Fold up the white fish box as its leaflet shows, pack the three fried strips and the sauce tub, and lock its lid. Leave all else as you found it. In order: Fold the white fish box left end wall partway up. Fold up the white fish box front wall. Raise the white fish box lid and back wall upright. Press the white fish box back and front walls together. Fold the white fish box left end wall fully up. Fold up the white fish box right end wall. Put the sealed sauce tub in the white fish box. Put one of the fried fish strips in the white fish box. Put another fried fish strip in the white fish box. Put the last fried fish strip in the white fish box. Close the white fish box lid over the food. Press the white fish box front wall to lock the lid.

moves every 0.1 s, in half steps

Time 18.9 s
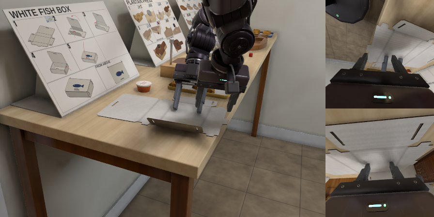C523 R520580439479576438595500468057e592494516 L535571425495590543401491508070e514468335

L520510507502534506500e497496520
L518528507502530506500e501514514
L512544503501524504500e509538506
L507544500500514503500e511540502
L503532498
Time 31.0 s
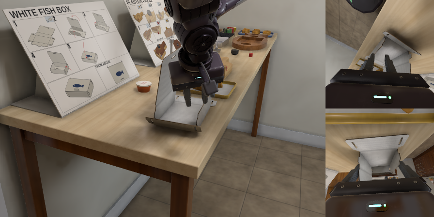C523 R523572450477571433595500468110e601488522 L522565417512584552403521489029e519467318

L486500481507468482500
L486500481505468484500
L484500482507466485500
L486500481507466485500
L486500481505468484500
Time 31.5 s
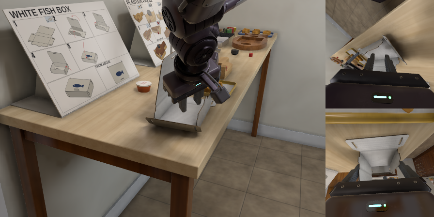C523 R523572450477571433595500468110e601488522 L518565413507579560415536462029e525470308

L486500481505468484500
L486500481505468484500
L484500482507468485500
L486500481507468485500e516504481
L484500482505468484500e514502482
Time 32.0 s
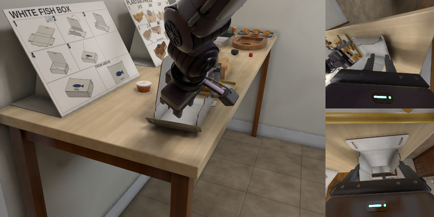C523 R523572450477571433595500468110e601488522 L514566408500576565434549443029e530472301

L484500482505468484500e515504484
L486502481505466484500e517506483
L487504485507466485500e515508487
L489508488507468485500
L493520500507472485500
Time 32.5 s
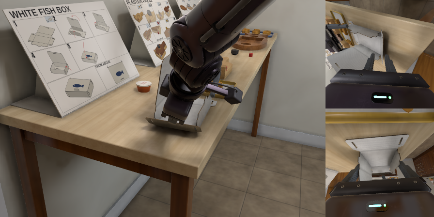C523 R523572450477571433595500468110e601488522 L509567404490573568466562429029e535474297

L497534512505476489500
L506546528502486493500
L513550535
L510532525
L506508508
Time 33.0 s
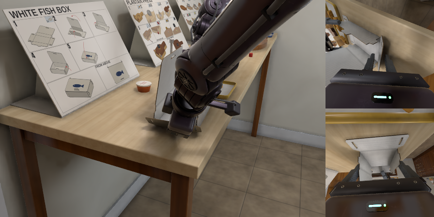C523 R523572450477571433595500468110e601488522 L510578411488572568475564428029e534483303

hold
hold
hold
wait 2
L503500500
hold
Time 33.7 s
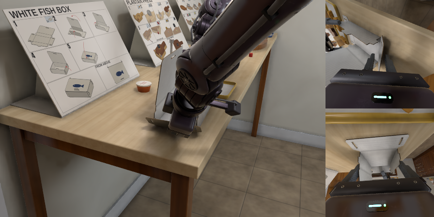C523 R523572450477571433595500468110e601488522 L511577411488572568475564428029e534483303

hold
hold
L502498499500500500470
hold
hold
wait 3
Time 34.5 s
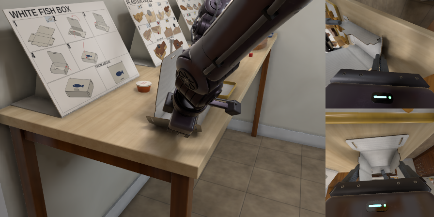C523 R523572450477571433595500468110e601488522 L511577411488572568475564428001e534483303

hold
hold
L502498499491498504500
L502498503476498508500
L504498505467500512500e467488536
L503498508464500511500
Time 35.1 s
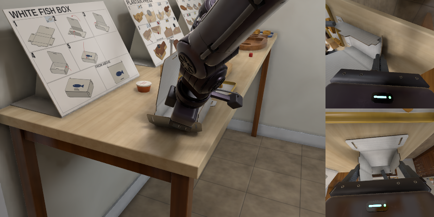C523 R523572450477571433595500468110e601488522 L511577411483581557472552419001e530481307

L503498508464500511500
L505500506464500511500
L505500506464500511500
L505500506464500511500
L505502506464500511500e475510595
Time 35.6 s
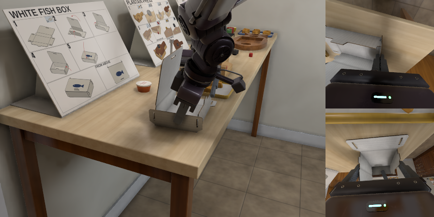C523 R523572450477571433595500468110e601488522 L512576413473593527468517407001e522482324

L505502506464500511500
L504502505471500508500
L502502503486500505500
L502502499
hold
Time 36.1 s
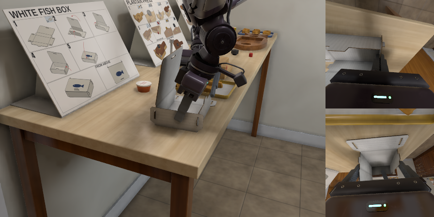C523 R523572451477571433595500467110e601488522 L512576415467594508467497406001e519484339

hold
R512496523510500497500
R520494547520500493490
R515500541521500492468
R506508515516500495500
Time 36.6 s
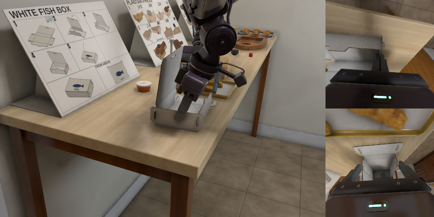C523 R526572457480578441595500467110e602484524 L512576415467594509467497406001e519484339

R500508500509500499500
hold
hold
R502498499500500500492
hold
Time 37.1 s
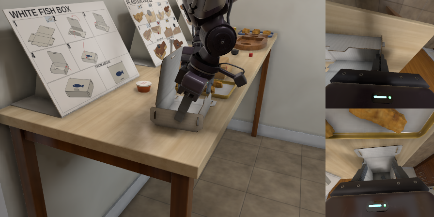C523 R526573458481581444595500468074e601485524 L512576415467594509467497406001e519484339

R502500496498500501500
R497510482486500505500
R493518470476500508514
R494512478480500507500
hold
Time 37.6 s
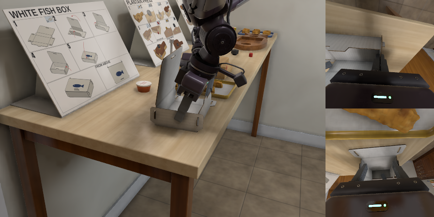C523 R525576454478572435595500468074e602488522 L512576415467594509467497406001e519484339

R500498497
hold
hold
hold
hold
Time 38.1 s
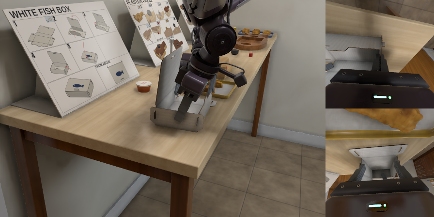C523 R524576454477572434595500467086e602488522 L512576415467594509467497406001e519484339

hold
hold
R504498495
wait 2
R504498495
hold
R504498495500498500490
R504498495500498500490
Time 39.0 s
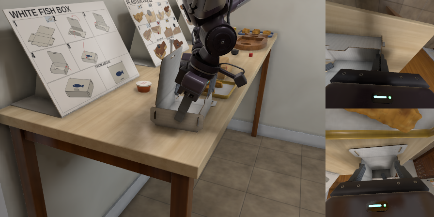C523 R524576454477572434595500467086e602488522 L512576415467594509467497406001e519484339

R504498495500500500490
hold
R502498499500500500503
hold
R501498502502500499500
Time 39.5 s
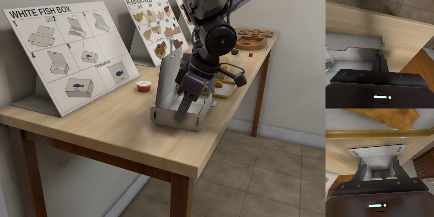C523 R525575453477572434595500467076e602488522 L512576415467594509467497406001e519484339

R505486514512504493500
R508476524522510489500
R508480521521520487500
R505490511513528488500
R504496505509534489500
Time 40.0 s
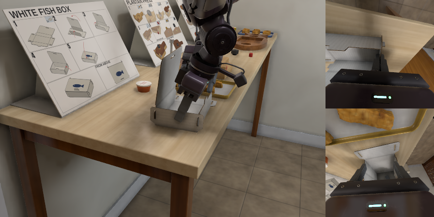C523 R526572458476583449587496451080e604484524 L512576415467594509467497406001e519484339

R502498503506534488491
R504500502506534488500
R503500500506534488500
R503502500505534489500
R504502499505534489500
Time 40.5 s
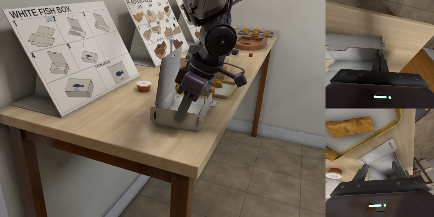C523 R527572459471588461568491428071e606484524 L512576415467594509467497406001e519484339

R504502499505536489500
R503502500505536489494
R503502500505534489500
R504502499505534489500
R504504499505534489500
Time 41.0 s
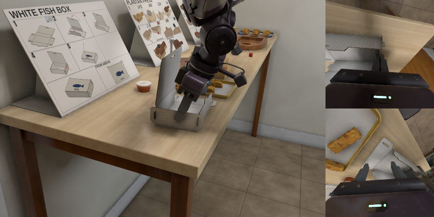C523 R527573460470592476536488408065e605487523 L512576415467594509467497406001e519484339

R504504499505534489500
R504502499505534489500e479518488
R504502499505534489495
R504504499506534488500
R504504499505534486500
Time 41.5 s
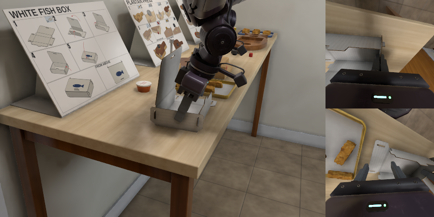C523 R528574460474596488507490401065e601493519 L512576415467594509467497406001e519484339

R506504498503534488500
R507506500505534486500
R504508499504534485500
R503510498503532483500
R505518496500522476500e450512475
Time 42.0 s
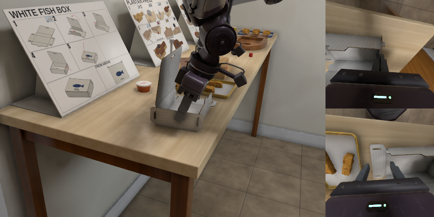C523 R530577460487599498472494404060e594500513 L512576415467594509467497406001e519484339

R503524498494512472500e443500480
R502526499496506481500e461498487
R503524498e484498495
R503514498
R503506500
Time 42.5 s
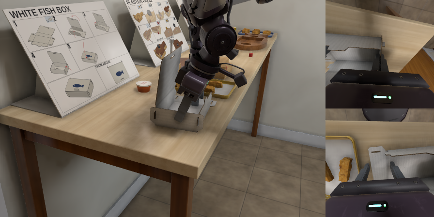C523 R530582460499600496467496406060e585499510 L512576415467594509467497405001e519484339

hold
hold
R499504488
R495502479e482500493
R494500478e482494499
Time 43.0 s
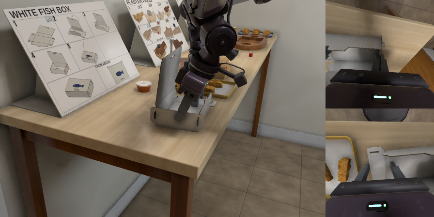C523 R529582459499600497467497406062e583499509 L512576415467594509467497406001e519484339

R496500481e488494501
R497496485e492492503
R499494488e494488505
R503494500e499482513
R507498512e507484517
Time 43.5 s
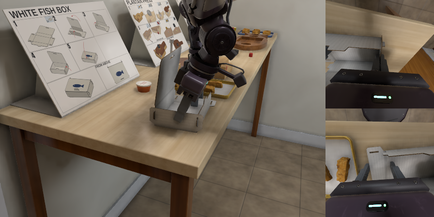C523 R529582458499600497467497405060e581496511 L512576414467594508467497406001e519484339

R506502508
R504504499
R498502487
R496500481
R496494481
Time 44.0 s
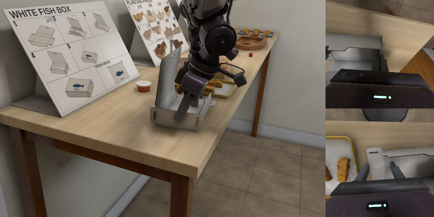C523 R529582458499600497468497405062e581496511 L512576415467594508468497405001e519484339

R497486485
R497478485
R497474482e485486503
R495472479499500508500e486480508
R494470475502500516500e493488508
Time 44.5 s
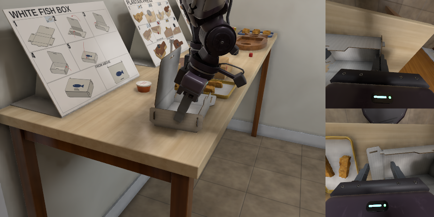C523 R528576456496600498468497405062e579493512 L512576414466594508468497405001e519484339

R493474470504500522500e501496504
R492480469502498523500e507502502
R492492469496498528500e535504514
R496500474486496532500e564498530
R499498478482494533500
